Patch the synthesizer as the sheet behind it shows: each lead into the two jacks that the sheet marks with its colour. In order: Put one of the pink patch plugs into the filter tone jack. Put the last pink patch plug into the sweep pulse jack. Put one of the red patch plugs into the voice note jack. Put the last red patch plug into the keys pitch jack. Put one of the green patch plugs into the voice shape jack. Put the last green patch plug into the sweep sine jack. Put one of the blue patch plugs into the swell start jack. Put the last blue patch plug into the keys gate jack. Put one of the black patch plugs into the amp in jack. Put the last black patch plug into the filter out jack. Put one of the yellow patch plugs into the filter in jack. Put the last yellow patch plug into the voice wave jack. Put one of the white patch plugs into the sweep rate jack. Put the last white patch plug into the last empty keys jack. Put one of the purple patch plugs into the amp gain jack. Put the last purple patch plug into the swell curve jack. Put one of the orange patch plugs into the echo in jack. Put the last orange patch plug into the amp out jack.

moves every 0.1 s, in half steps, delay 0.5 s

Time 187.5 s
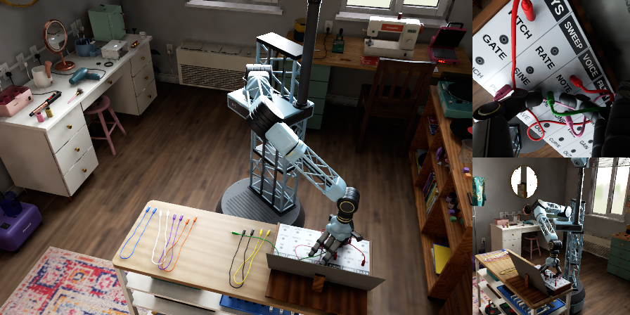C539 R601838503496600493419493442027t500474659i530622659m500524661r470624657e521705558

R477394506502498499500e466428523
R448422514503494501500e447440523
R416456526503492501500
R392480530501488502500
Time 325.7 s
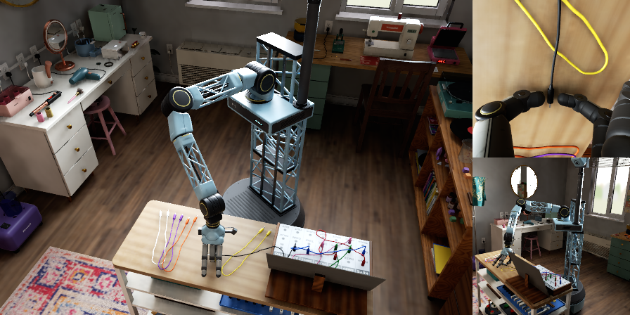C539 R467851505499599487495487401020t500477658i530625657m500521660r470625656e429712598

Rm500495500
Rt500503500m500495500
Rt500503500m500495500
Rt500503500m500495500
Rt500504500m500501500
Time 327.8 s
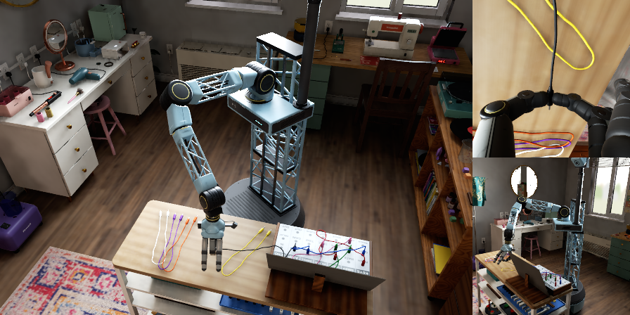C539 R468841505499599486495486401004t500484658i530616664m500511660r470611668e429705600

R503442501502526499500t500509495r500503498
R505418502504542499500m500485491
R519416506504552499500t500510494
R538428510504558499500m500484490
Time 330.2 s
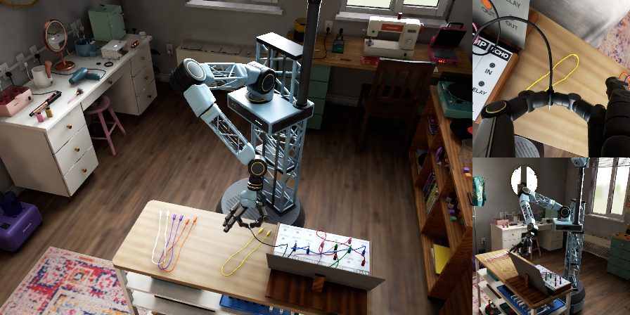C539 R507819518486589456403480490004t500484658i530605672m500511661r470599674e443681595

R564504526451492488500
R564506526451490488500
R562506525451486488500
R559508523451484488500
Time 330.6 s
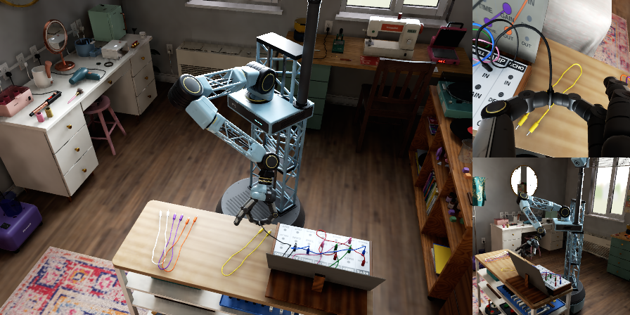C539 R518818522485572432402482502004t500484658i530601674m500511661r470596676e440697590

R554512521454482489500
R547520519456482490500
R533536514461484493500
R518550508473488495500
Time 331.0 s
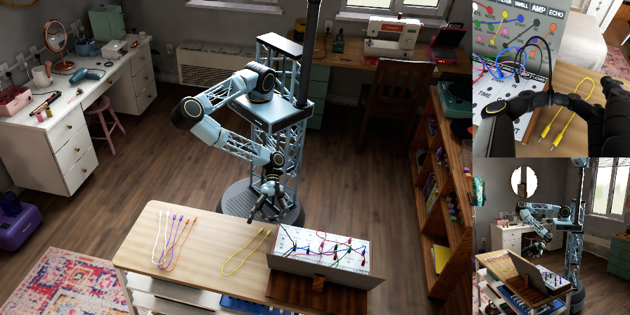C539 R533818526494546411400491502004t500484658i530598676m500511661r470595676e442720585

R508554504485492499500
R501546502
R498530501
R498516501
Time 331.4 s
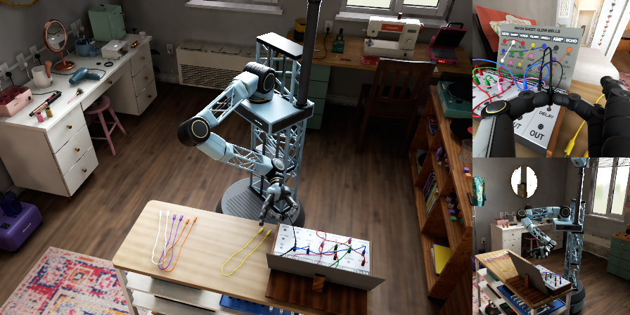C539 R546819531510511401401500490004t500484658i530598676m500511661r470595676e449744581

R499506498
hold
R500500500
hold
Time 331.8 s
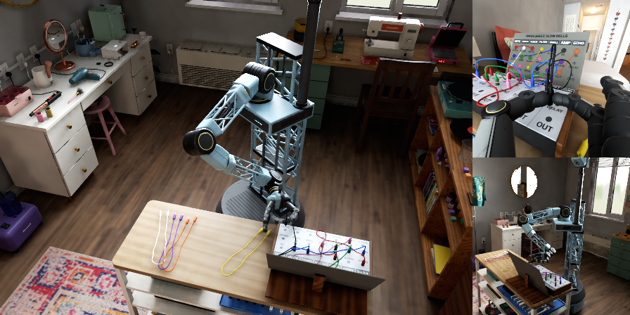C539 R548829531515501401401500485004t500484658i530598676m500511661r470595676e452753581

R499502503
R499506504
R499508504
R501510504
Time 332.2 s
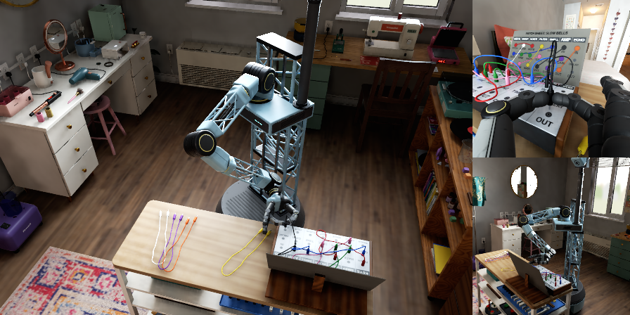C539 R548831531515501401401500485004t500484658i530598676m500511661r470595676e452754581

R501510504
R500508500
R501506496
R502504493
R501504496
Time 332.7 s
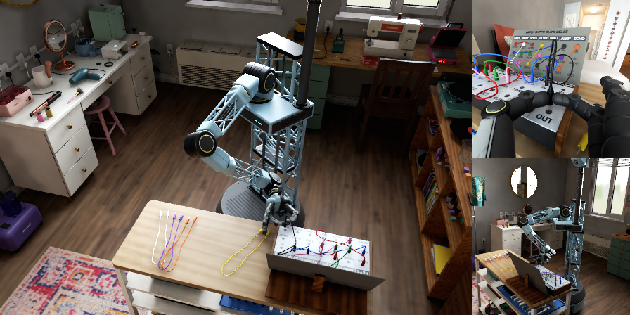C539 R548832532515501401401500485004t500484658i530598676m500511661r470595676e453754581

R499502498
R499502498
R500504500
R499506503
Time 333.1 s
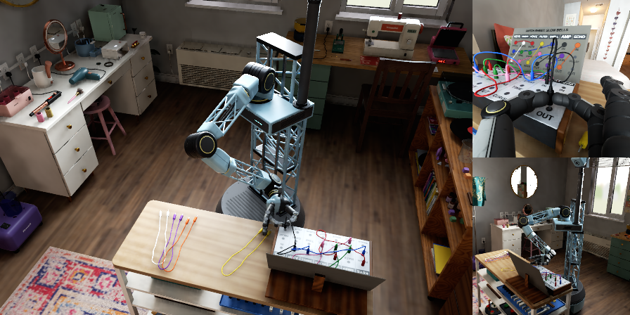C539 R548834532515501401401500485004t500484658i530598676m500511661r470595676e453756582

R498506501
R500506500
R500508500
hold
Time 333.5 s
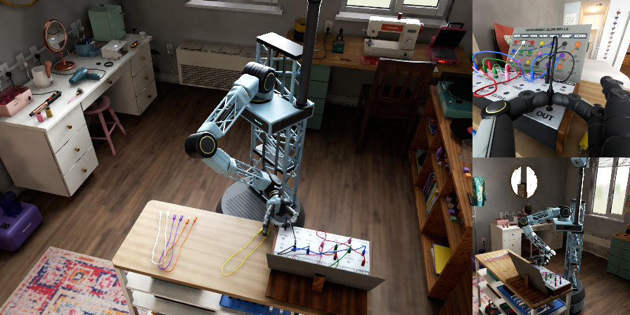C539 R548834531515501401401500485004t500484658i530598676m500511661r470595676e453756582

hold
hold
hold
hold
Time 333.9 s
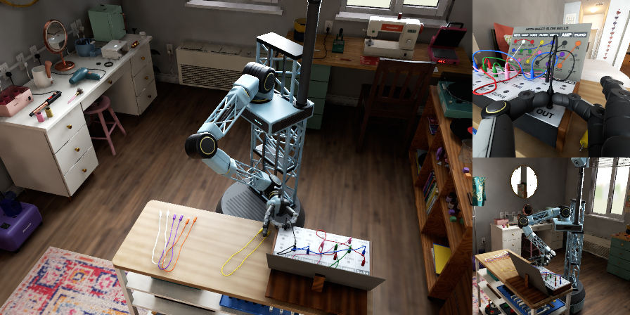C539 R548835531515501401401500485004t500484659i530598676m500511661r470595676e454757582

hold
R498502501
Rt500513491m500478485
Rt500505498m500492496
Rt500499500m500500501
Rm500501500
Rt500499500
Rt500499500m500502500
Rt500496500m500504500
Rt500493499i500509495m500507499r500510495
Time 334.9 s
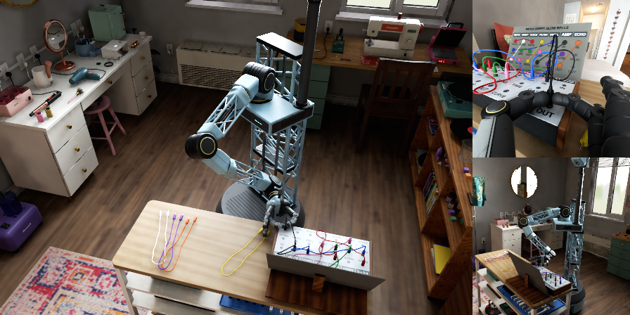C539 R548836531515501401401500485004t500484659i530598676m500511661r470595676e454757582

R500498500t500492499i500515491m500508499r500516491
Rt500496499i500520487r500517490
Rt500499500i500517488m500503500r500515490
Rt500501500i500511491r500512492
Ri500507494r500509493
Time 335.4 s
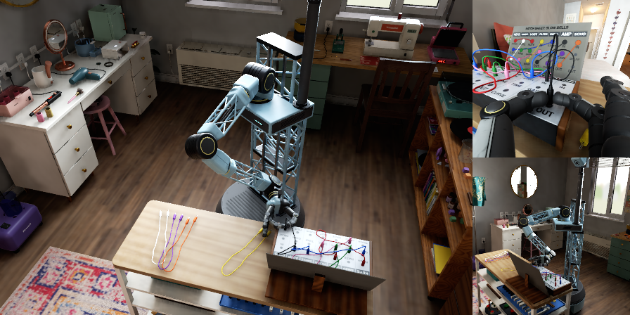C539 R548836531515501401401500485008t500482659i530598676m500513661r470595676e454758582

R500500500504500501500i500504496r500507495
R500500500509500501500
R499498498520500503500r500503498
R501498497532502506500i500505496
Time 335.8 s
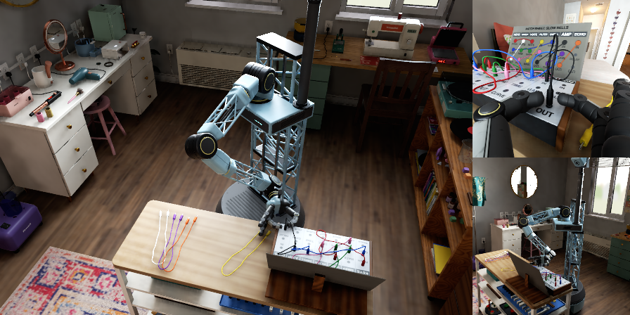C539 R548836531515501401401500485021t500476658i530617663m500521660r470613666e454757582

R501496497541502507500
R499496498545502507500i500503497
R499496498547502507500r500501499
R501496497548502508500
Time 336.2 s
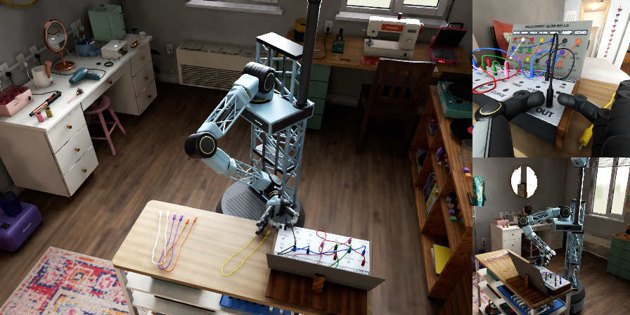C539 R548836531515506401401500485021t500477658i530621660m500521660r470624657e452754582

R501496497548500508500
R501496497548500508500r500502498
R499498498548502508500
R499498498548502508500
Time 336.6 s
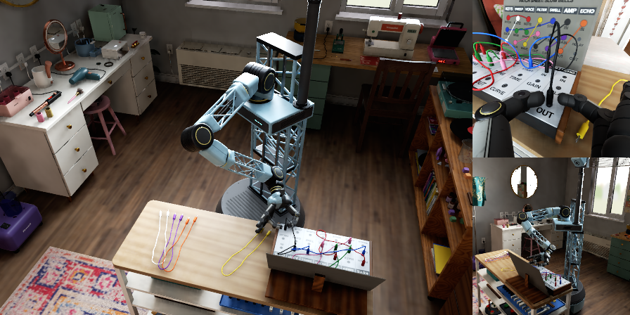C539 R548836531513531406401499487021t500477658i530625657m500521660r470624658e449743581

R501496497548500508500
R501496496546500509500
R501496496541500509500
R499498496539500507500
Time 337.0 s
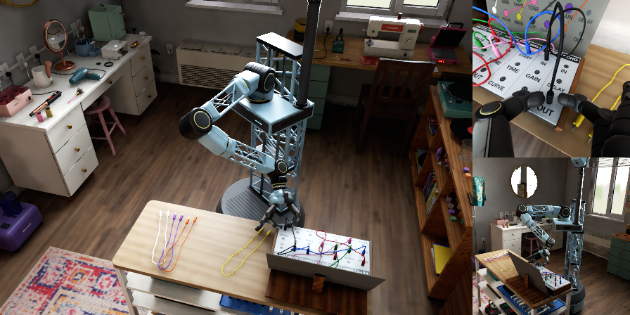C539 R548836531509561421401498487021t500477658i530625657m500521660r470623658e450723579

R499498496537500508500e556436491
R498496494537502508500e536466494
R498498494537502508500e511504494
R498498494537500508500e503522490
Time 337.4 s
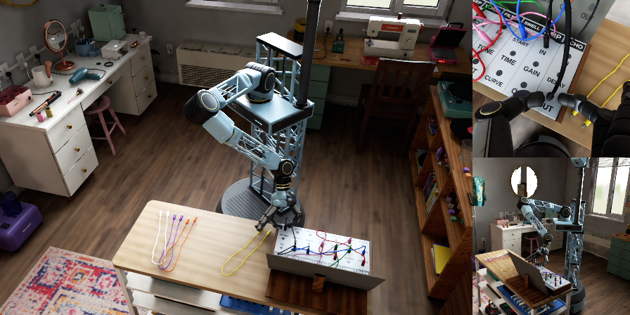C539 R548837531504586449401497487021t500477658i530625657m500521660r470623659e462697575

R497500497537500508500
R502500499532500506500
R501502502520500503500
R498500501511500502500
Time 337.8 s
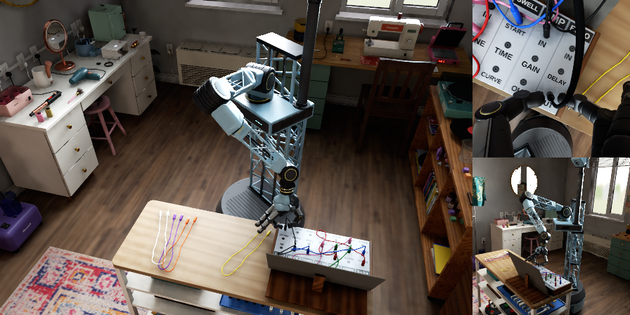C539 R548836531499595470401495487021t500477658i530625657m500521660r470623659e469689574

hold
hold
hold
hold
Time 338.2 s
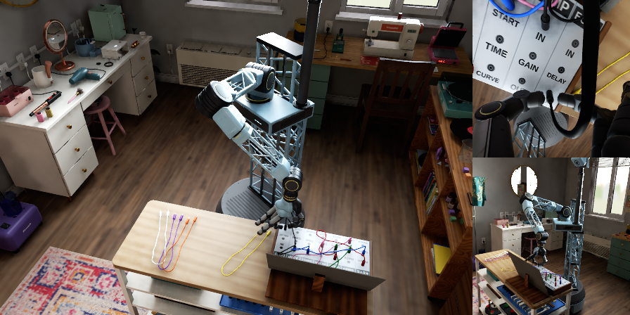C539 R548836531495600494401494486021t500477658i530625657m500521660r470623659e471693572

hold
hold
hold
R498500501
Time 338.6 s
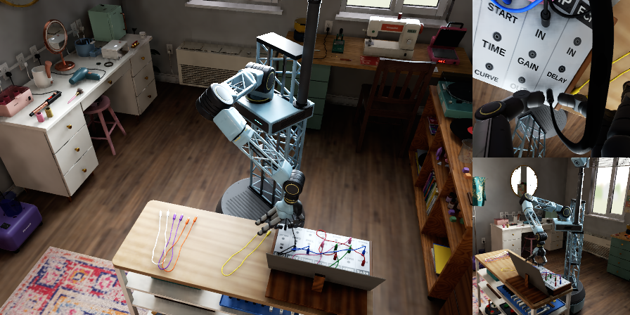C539 R548836531494600500401494485021t500477658i530625657m500521660r470623659e471694571

Rt500502500m500498500r500502498
Rt500505500m500495500
Rm500495500
Rt500504500m500494500
Rt500498500m500494500
Rt500498500m500494500
Rt500503498i500499501m500495497r500502498
Rt500512494i500494505m500484490r500499500
Rt500519489i500493506m500475481r500496503
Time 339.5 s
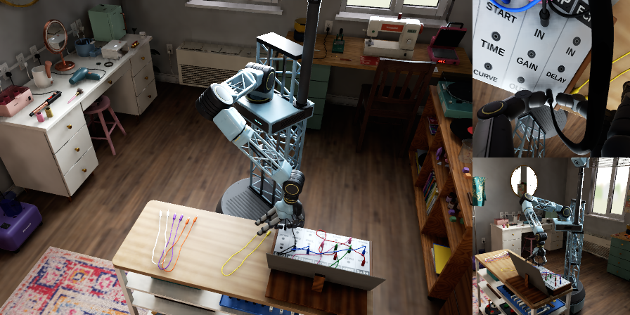C539 R548836531494600499401494485014t500480658i530625657m500517660r470622659e471694571

Rt500520488i500492506m500472479r500493505
Rt500521488i500492506m500471479r500494504
R498496501i500492506r500497502
R498494501i500492505r500499500
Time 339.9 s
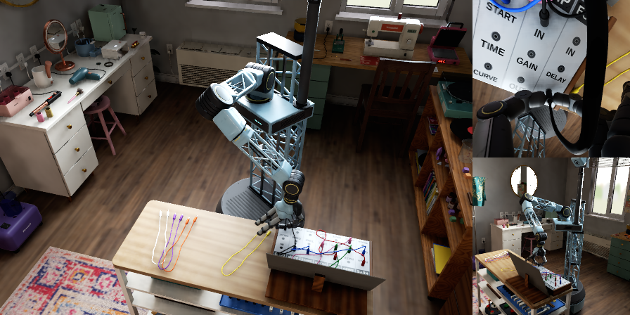C539 R548836531494600499401494485009t500479658i530625657m500512661r470622660e471694571

R498486501i500492505m500470478
R498480501i500492505
R498478501i500492505r500504497
R498476501i500492505
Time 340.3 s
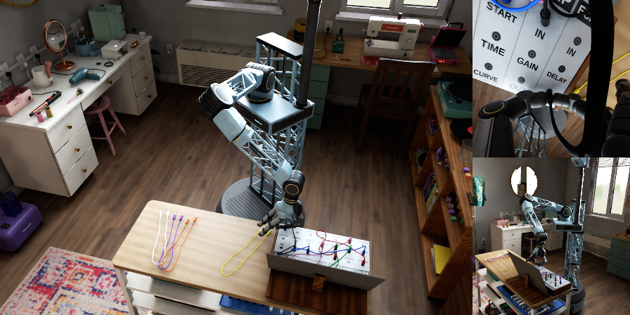C539 R548836531494600500401494485006t500482657i530616664m500511659r470609669e471694571

R500456500
R500432500
R502414499
R508412497500500500500
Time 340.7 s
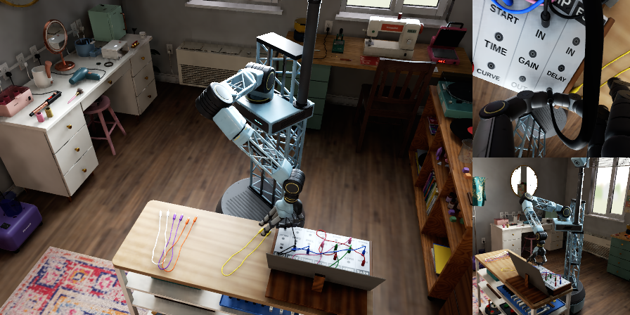C539 R548833531494600499401494485005t500483657i530605671m500512660r470603674e471692572

R530426494498502501500
R557446486498504501500
R591472474498506501500
R618488466496504499500
